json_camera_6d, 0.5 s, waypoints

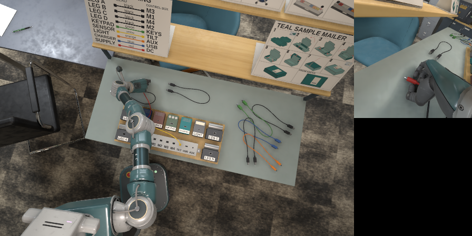R -211 -213 1354, -4 -16 99, 99 -15 1, 11, tips 18 28 106, 18 66 107, 7 44 74, -10 41 66, -22 39 60. Base. Camera 2155, -1 -16 -99
{"arm": {"position": [-0.211, -0.213, 1.354], "rotation": [-0.146, -0.975, -0.166, 0.989, -0.150, 0.013], "gripper": 0.011, "thumb": [0.018, 0.028, 0.106], "index": [0.018, 0.066, 0.107], "middle": [0.007, 0.044, 0.074], "ring": [-0.010, 0.041, 0.066], "little": [-0.022, 0.039, 0.060]}, "base": [0.000, 0.000, 0.000]}

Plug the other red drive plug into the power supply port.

{"arm": {"position": [-0.211, -0.211, 1.357], "rotation": [-0.147, -0.976, -0.163, 0.989, -0.150, 0.012], "gripper": 0.003, "thumb": [0.017, 0.034, 0.106], "index": [0.018, 0.057, 0.108], "middle": [0.007, 0.044, 0.074], "ring": [-0.010, 0.041, 0.065], "little": [-0.021, 0.039, 0.060]}, "base": [0.000, 0.000, 0.000]}
